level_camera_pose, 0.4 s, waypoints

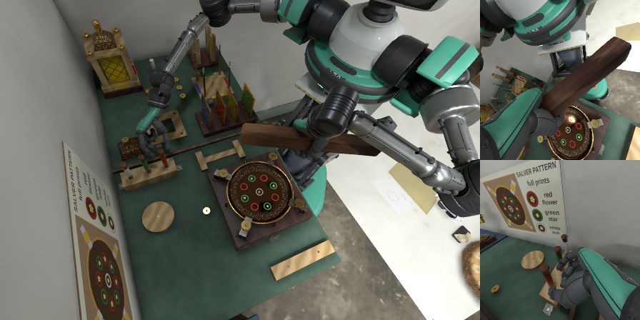R -213 699 432, 39 72 -57, -84 2 -55, 20, tips 18 22 124, 21 75 125, 5 40 110, -10 38 59, -21 38 55. L 212 517 317, -2 96 -29, -15 -29 -94, 0, tips 17 -53 119, 21 -61 124, 4 -55 123, -12 -55 120, -27 -67 109. Base. Camera 805, 7 86 50, 100 -8 0
R447675358539572443416502445020t500500500i500500500m500500500r500500500l500500500 L553629329498596471485471406000t500500500i500500500m500500500r500500500l500500500 B500500500

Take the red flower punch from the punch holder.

R451679352539572442416501445020l500500501 Lt503485492i499514495l500501500
